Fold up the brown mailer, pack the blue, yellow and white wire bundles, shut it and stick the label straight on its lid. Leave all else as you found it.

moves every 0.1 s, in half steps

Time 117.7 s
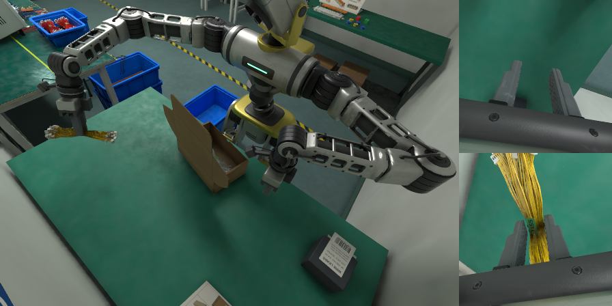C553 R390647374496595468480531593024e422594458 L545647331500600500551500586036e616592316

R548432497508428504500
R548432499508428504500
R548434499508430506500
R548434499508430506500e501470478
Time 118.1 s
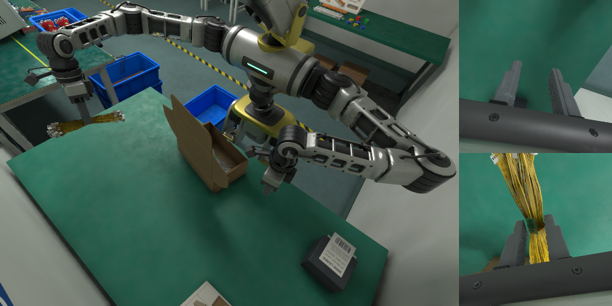C553 R401632374508596474433524570024e422589456 L545647331500600500551500586036e616592316

R546432500508428504500e503468476
R546432500508428504500e504470470
R546434500508430506500e506470470
R548434501508430506500
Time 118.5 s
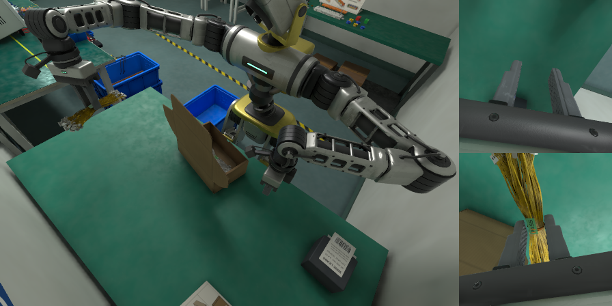C553 R412617374514598486405518526024e423582450 L545648331500600500551500586036e616592316

R554442503508434504500
R564452505508440504500
R580470510506448504500
R593482513506454502500e504484494
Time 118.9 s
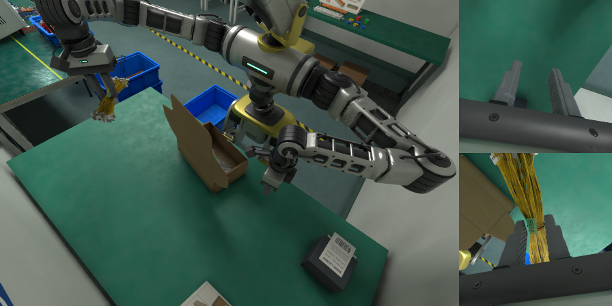C553 R428608376514599498402514483024e424578445 L545647331500600500551500586036e615592316

R601490515508458502500e508470496
R605494516508460502500e509472490
R607496516508460502500e507482480
R607498516508462502500e509482472
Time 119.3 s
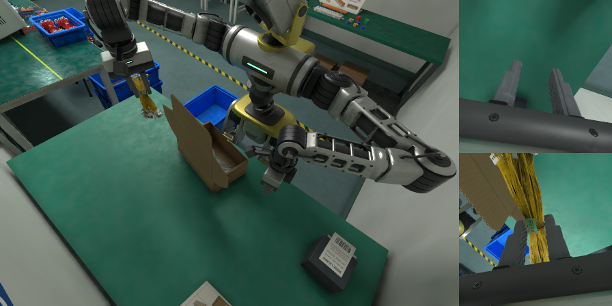C553 R451606379510599508412513454024e426572442 L545647331500600500551500586036e616592316

R605498514506462502500e518464471
R605496514506462502500e522462463
R607496516508462502500e525468451
R605498516508462502500e529474443
